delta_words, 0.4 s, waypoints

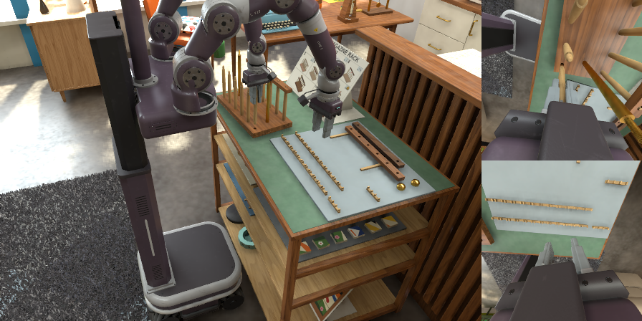R 262 703 1053, -1 100 0, 58 1 -82, 37. L 54 740 1327, 0 100 -1, 89 1 45, 14. Base. Camera 908, 0 62 79, 100 1 0

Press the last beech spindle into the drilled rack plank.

R right 0 L left 1 down 32 tipaway 0 close 14
